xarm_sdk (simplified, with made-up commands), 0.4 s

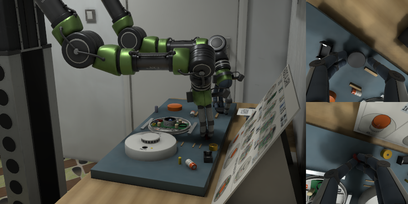R 623 -73 49, 14 -7 -99, 36 -92 12, 0, tips 0 -7 146, 12 9 147, -12 3 145. L 636 202 45, 0 0 -100, 50 -87 0, 50, tips 0 34 145, 12 -33 146, -12 -33 147. Base. Camera 798 -1022 431, -33 90 -28, 94 33 -3
right.set_servo_cartesian([623.4, -73.4, 48.8, 173.1, -5.7, 22.1])
right.set_gripper_position(0)
right.move_thumb(0.0, -7.2, 145.8)
right.move_index(11.5, 9.0, 146.8)
right.move_middle(-11.5, 3.3, 145.0)
left.set_servo_cartesian([636.4, 201.8, 44.5, -179.9, -0.3, 30.0])
left.set_gripper_position(334)
left.move_thumb(0.0, 34.0, 145.2)
left.move_index(11.5, -32.6, 146.3)
left.move_middle(-11.5, -32.8, 146.7)
base.move(0.0, 0.0, 0.0)

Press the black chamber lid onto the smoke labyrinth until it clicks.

right.set_servo_cartesian([623.4, -73.5, 48.7, 173.1, -5.7, 22.1])
right.move_thumb(0.0, -2.3, 144.0)
right.move_index(11.5, 1.0, 143.7)
right.move_middle(-11.5, 1.9, 144.4)
left.set_servo_cartesian([636.2, 201.9, 44.3, -179.8, -0.3, 30.0])
left.set_gripper_position(232)
left.move_thumb(0.0, 25.7, 145.3)
left.move_index(11.5, -25.2, 146.3)
left.move_middle(-11.5, -24.6, 146.7)
base.move(0.2, 0.0, 0.0)
